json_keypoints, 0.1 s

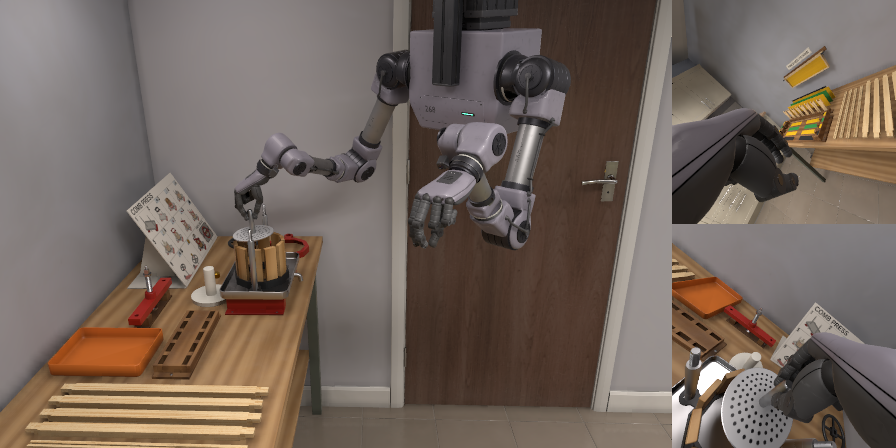R 433 -449 250, -1 1 -100, 72 -70 -1, 6, tips 15 33 124, 21 56 126, 5 53 125, -12 42 56, -28 40 51. L 508 289 410, 29 7 -95, -96 0 -29, 22, tips 15 -28 124, 22 -66 126, 5 -65 125, -11 -40 66, -27 -37 60. Base. Camera 1259 910 815, -61 -71 -36, -75 66 -3
{"right": {"points": [434.1, -449.5, 370.0, 423.5, -439.7, 250.2, 442.3, -457.8, 249.9], "thumb": [14.9, 33.3, 123.9], "index": [21.2, 55.9, 126.3], "middle": [5.0, 52.9, 124.6], "ring": [-11.7, 42.2, 56.0], "little": [-27.8, 40.3, 50.8]}, "left": {"points": [473.2, 280.9, 524.6, 488.2, 288.9, 403.9, 528.6, 288.7, 416.3], "thumb": [15.1, -28.1, 124.3], "index": [22.1, -65.5, 125.6], "middle": [5.0, -65.2, 125.2], "ring": [-11.3, -40.1, 66.0], "little": [-27.0, -37.4, 59.6]}, "base": [0.0, 0.0, 0.000]}

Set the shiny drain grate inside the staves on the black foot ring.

{"right": {"points": [425.9, -432.3, 364.2, 418.0, -424.6, 244.3, 432.2, -438.7, 244.1], "thumb": [18.5, 61.0, 112.1], "index": [19.2, 36.6, 118.0], "middle": [5.0, 41.7, 118.4], "ring": [-11.5, 41.5, 56.7], "little": [-27.4, 39.6, 51.5]}, "left": {"points": [473.2, 280.6, 524.4, 488.3, 288.4, 403.8, 528.6, 288.2, 416.2], "thumb": [15.0, -28.0, 124.0], "index": [22.4, -66.1, 125.7], "middle": [5.0, -64.8, 125.1], "ring": [-11.4, -40.4, 65.7], "little": [-27.0, -37.4, 59.7]}}
